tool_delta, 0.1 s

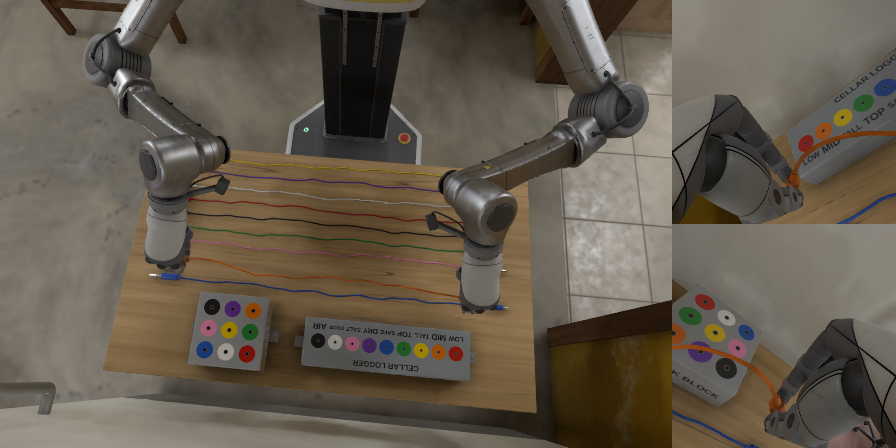R -305 879 218, -12 99 -1, -18 -4 -98, 2, tips 16 37 135, 17 64 136, 7 48 70, -11 46 62. L 248 910 145, 12 99 -3, 1 3 100, 0, tips 17 -38 135, 17 -62 136, 7 -48 70, -11 -46 62. Base. Camera 1045, -1 95 31, 100 1 0

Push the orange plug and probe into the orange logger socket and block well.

R524513481501518503498t501510497i501491497m500500500r500499500 L507479487501517497500t501491498i501509497m500499500r500500500 B500500500
